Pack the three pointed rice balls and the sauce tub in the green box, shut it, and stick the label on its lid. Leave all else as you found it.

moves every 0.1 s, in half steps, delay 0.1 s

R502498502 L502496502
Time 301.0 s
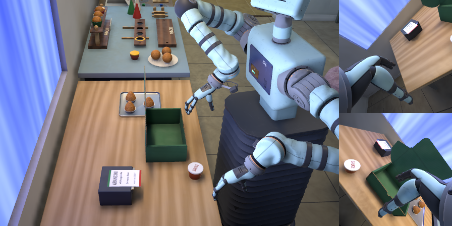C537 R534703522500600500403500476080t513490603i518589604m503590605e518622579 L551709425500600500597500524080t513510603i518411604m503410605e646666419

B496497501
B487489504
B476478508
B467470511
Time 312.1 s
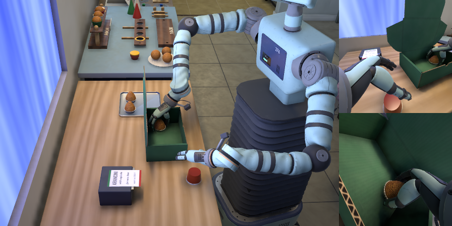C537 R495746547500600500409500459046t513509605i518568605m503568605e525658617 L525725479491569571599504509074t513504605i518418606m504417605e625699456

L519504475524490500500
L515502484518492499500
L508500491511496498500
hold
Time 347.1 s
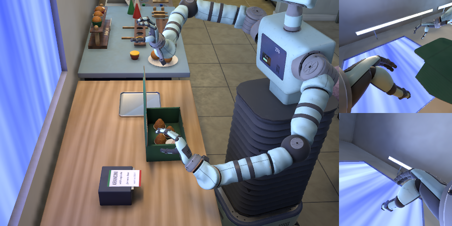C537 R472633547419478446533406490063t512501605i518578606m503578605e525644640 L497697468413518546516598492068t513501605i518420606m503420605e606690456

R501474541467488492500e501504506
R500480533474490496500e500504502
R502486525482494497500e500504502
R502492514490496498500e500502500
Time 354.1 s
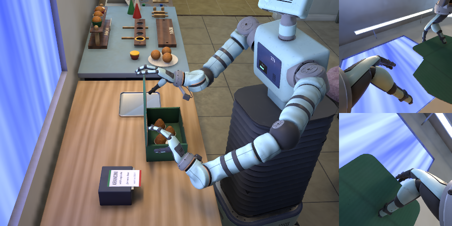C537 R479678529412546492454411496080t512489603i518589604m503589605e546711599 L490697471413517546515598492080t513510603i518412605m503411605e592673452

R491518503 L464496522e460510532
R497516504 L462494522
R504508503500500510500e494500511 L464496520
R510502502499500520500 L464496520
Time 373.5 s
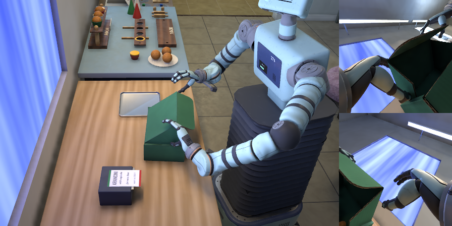C537 R514701563424545453462411476054t513507604i518573605m503575605e571731657 L504716502433541562527591469080t514506603i517410604m504410605e592673452

R531464471499534494500t499493500i500504500 Li501503501
R523478437493524495500e519516371 Lt500500499i501503501
R514490407490514496500e507500377 Li501504501
R510498396488506498500e505490393 Li500505502
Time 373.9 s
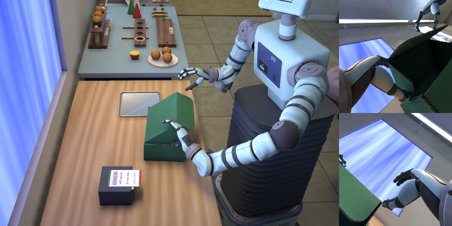C537 R520695555418549471453413488054t513506605i518573606m503573605e577738630 L505716502433541562527591469080t514505603i518413604m504410605e592673452

R507502394486502498500e496482410 Li500506502
R504504395488500498500e471472422 Li500506502
R505504403488498498500e457464434 Lt501501500i500505501
R503504423490498498500e462466449 Li500504501
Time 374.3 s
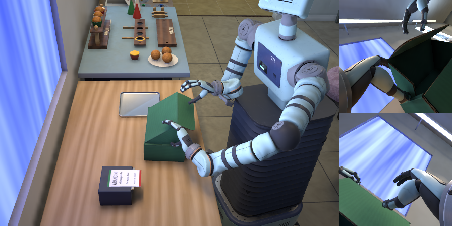C537 R521695531417548470451413497055t513506605i518573606m503573605e575734608 L505716502433541562527591469078t513505603i518418606m504410605e592673452

R501502449494498499500e474474465
R500500478496498499500e485486483
Li500501500
hold
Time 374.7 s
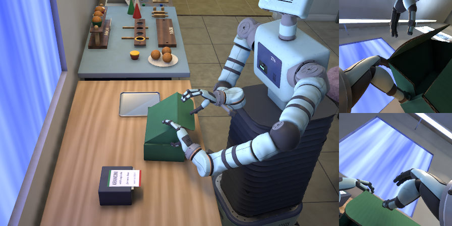C537 R522696518418547468450413501055t513506605i518573606m503573605e570729600 L504716502433541562527591469077t514505603i518420607m504410605e592673452

Li500499499
hold
hold
R499498506 Lt501501500i500500501
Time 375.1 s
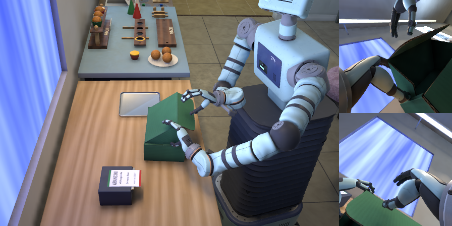C537 R522696518418547467450413501055t513506605i518573606m503573605e570729600 L504716502433541562527591469077t514505603i517420606m504410605e592673452

Li500501501
Lt502501500i500501500
hold
Li501500500
hold
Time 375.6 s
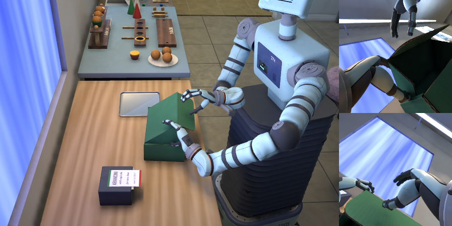C537 R522696519418547467450413501055t513506605i518573606m503573605e569729601 L504716502433541562527591469077t514505603i517420606m504410605e592673452

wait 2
Li500501500
hold
Lt502501500
R501500504
R499510506e486498508
R495520505e475496516 L501500504
R491526503e473494516 L499502504
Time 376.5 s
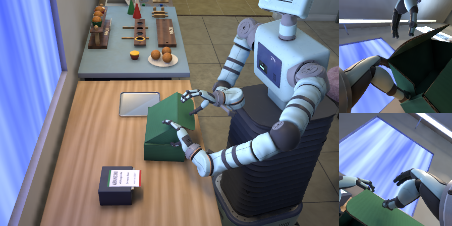C537 R521698519418547467450413501055t513506605i518573606m503573605e568729602 L505716502433541562527591469077t514505603i518420606m504410605e592673452

R489528502e475492514 Li499500500
R487526504499500494500e486496510
R485522503500498486500t500499500e495500503
R479518502500498478500t500498500e496496497 Li500501500
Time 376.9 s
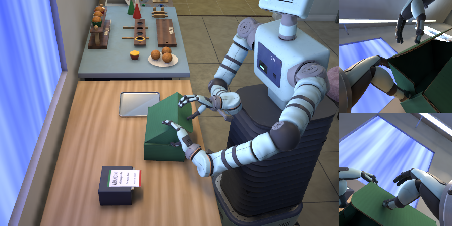C537 R519704519419548467449414502053t513507605i518573606m503573605e564728604 L504717502433541562527591469076t515503603i517419606m504410605e592674453

R473516503499500469500e490490490
R473516503500500464500t500497500e486488487 Lt502503500i501495500
R471518503500500464500e484486487 Li501492499
R469514503498500465500t499498500e482482489 Li501492498
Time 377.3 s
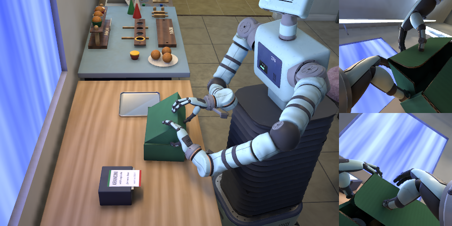C537 R514709519432565466431428501055t514506605i518573606m503573605e562727603 L504717502433541562527591469075t515503603i517419606m504410605e592674453

R473514503500500467500e481482491 Lt502503499i500495498
R487524502500500480500e490494498 L501498504i500497499
R500532502t498501500e499504506 Li500496498
R506530503
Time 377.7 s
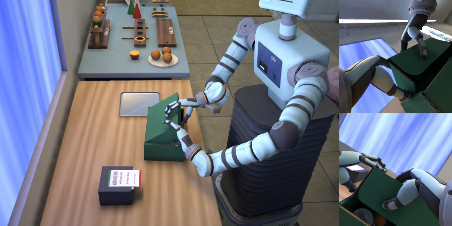C537 R510714519448578466416445501057t514503604i518573606m503573605e559724602 L504717502433541562527591469079t515503603i517413605m504410605e592674453

R508524503t499507500i500497500m500497500 Li500498500
R508518501t500508500i500496500m500496500 Li500499500
R506516501m500495500
hold
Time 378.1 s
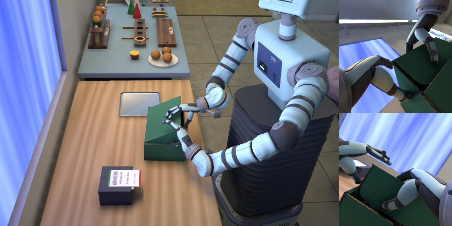C537 R511719519448578466416445502057t513504604i518573605m504575605e561726604 L504717502433541562527591469080t515503603i518411604m504410605e592674453

Rt500505500m500496500
R500500502
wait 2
Rt501504500i500498500m500497500
Rt501502500i500499500
Rt501501500i499500500m499498500
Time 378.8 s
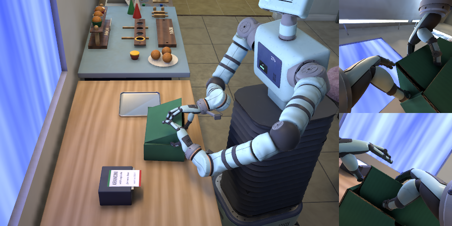C537 R512721519448578466416445502055t513506604i518572605m504574605e561726604 L504717502433541562527591469080t515503603i518411604m504410605e592674453

Ri500501500
Rt500501500
Rt500502500
Rt500505500i500498500m500496500
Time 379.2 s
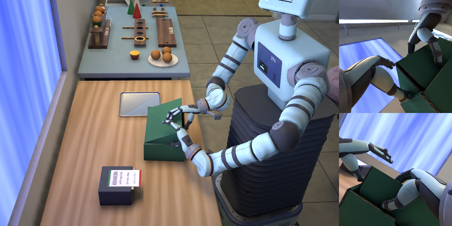C537 R512721519448578466416445501057t514504604i518573605m503574605e561726604 L504717502433541562527591469080t515503603i518411604m504410605e592674453

Rt500507500i500497500
hold
Lt502503500
Rt501505500i500499500m500497500
Rt501503501
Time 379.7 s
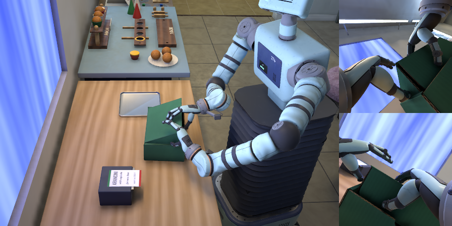C537 R512721519448578466416445501056t513505604i518572605m503574605e561726604 L504717502433541562527591469080t515503603i518411604m504410605e592674453

Rt501502501i499500500m500498501
Rt500501500i500501500
Rt500504500i500499500m500497500 Lt501503499
Rt501507500i500497500m500496500
R500500502500500500500
hold
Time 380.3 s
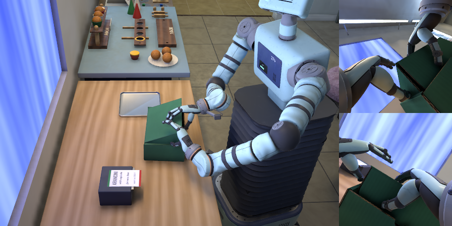C537 R512721519448578466416445501057t514504604i518572605m504574605e561726604 L504717502433541562527591469080t515503603i518411604m504410605e592674453

R500498502500500498500t500505500i500498500m500497500 L500498500t499495503i500505501m500503500
R506500503500500490500t500501500i500499500m500499500 L501494492t499487502i500511501m500508500
R513502506499498482500t500499500i500501500m500501500e501498496 L503488480t498486501i500514501m500512500
R513502504498498475500t500498500i500502500m500501500e492494497 L501486460500490500500t499492499i500512500m500512500
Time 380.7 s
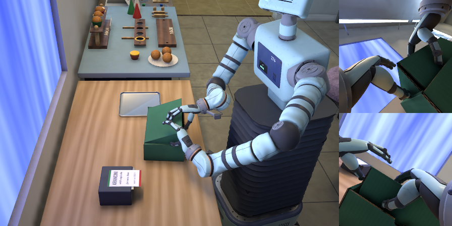C537 R512721519451580466414448501056t514505605i518572605m504575605e562726603 L504717501433541562527591469072t514499605i517416605m504413605e592674452

R510504504498500475500t500498500i500502500m499500500e492490490 L499488445500480498500t499494499i500511500m500512500
R510506502500500480500t500497500i500502500m499501500e493492493 L496498440500472498500t499492500i500511500m500512500
R510510502501500484500t500496500i500504500m499501500e495496495 L492508442500466498500t500490500i500512500m500512500
R508514503i500503500 L492514444502462498500t500497500i500507500m500512500
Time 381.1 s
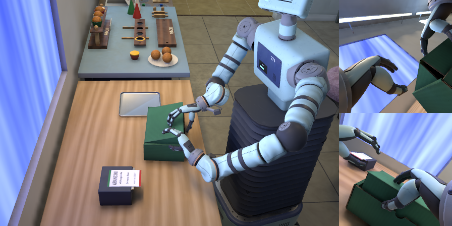C537 R515723520466587465407463501062t514502604i518574605m504580605e561725602 L504715489426542552532591473045t513488605i517431605m504428605e597672449

R506516503 L491514446502462498500t500497500i500505500m500505500
R506518503 L489512445500462498500t500498500i500503500m500505500
R504520503m499497500 L489512447500462498500t501491498i500507499m500502499
R504516503m499496501 L487514447500462498500t500499500i500502500m500503500e502516502
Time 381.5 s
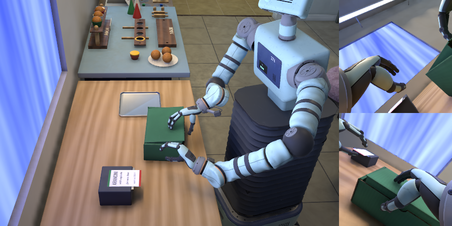C537 R516727520469589466406467501068t514499604i518577605m504583605e561726603 L501719475414542530539591485031t513482605i517439605m504438606e602675448

R502512502m499495501 L483518446500462498500t501492498i500506499m500504499
R502510502 L471526448500462498500t500503500i500498500m500501500
R502508502m499494500 L458534452500466498500t500502500
Rm499493500 L454534472500480500500t499504501
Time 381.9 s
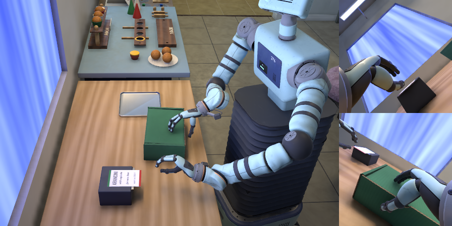C537 R517730520468588466406466501069t514499604i518577605m504583605e562726604 L496724462410544505544590497020t513476603i517444605m504442605e601680449

Rm499491500 L459532493500492500500
Rm498490501 L475518502
Rm498490501
Rm498489501
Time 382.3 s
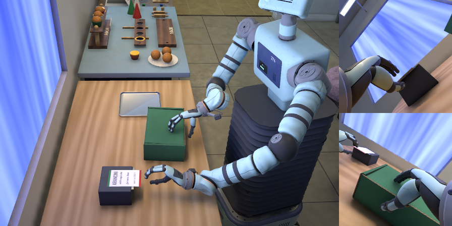C537 R517730520468588466406466501069t514499604i518577605m504583604e562727604 L488731458410544497544590502026t513480604i517441605m504441605e594688455

Rm498488501
hold
Rm498487501
Rm498486501 L497496504
Rm498486500
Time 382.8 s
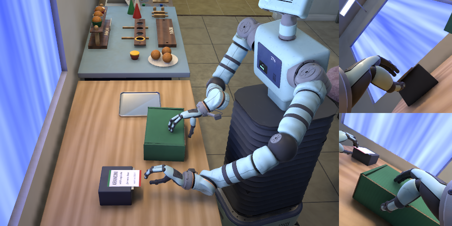C537 R517730520468588466406466501069t514499604i518577605m504583605e561726604 L488731458410544497544590502026t513480604i517441605m504441605e594688455

Rm498485500
hold
Rm498484500
hold
R502498502m498483500 L491496503
R502486502 L477496502
